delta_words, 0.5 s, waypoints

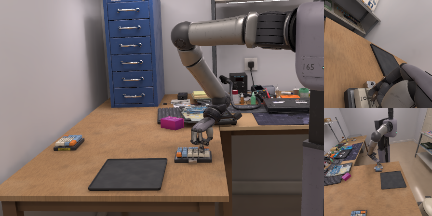R 117 424 1251, -10 97 -22, -77 -22 -60, 0, tips 18 37 67, 14 40 105, 5 37 63, -9 34 55. Base. Camera 464, -1 21 98, 100 5 0

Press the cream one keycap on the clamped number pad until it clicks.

R right 1 down 9 away 1 tipaway 0t500500500i499500500m500500500r500500501 B500500500
